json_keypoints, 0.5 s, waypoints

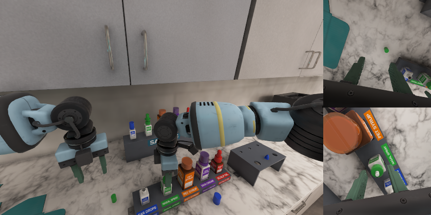R 484 -20 100, -1 -1 -100, -100 -9 1, 44. L 446 216 163, 1 0 -100, 49 -87 0, 52. Base. Camera 198 0 474, 94 0 -34, 0 -100 0
{"right": {"points": [484.9, -18.9, 220.1, 515.2, -16.6, 99.7, 451.9, -22.5, 100.5]}, "left": {"points": [444.9, 215.7, 283.2, 463.3, 184.2, 163.3, 428.0, 246.9, 163.0]}, "base": [0.0, 0.0, 0.000]}

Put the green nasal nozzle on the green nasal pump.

{"right": {"points": [492.0, -64.1, 289.6, 522.6, -60.9, 169.3, 459.5, -68.2, 169.9]}, "left": {"points": [444.8, 215.4, 283.4, 463.2, 183.9, 163.6, 427.9, 246.7, 163.3]}, "base": [0.0, -0.2, 0.000]}
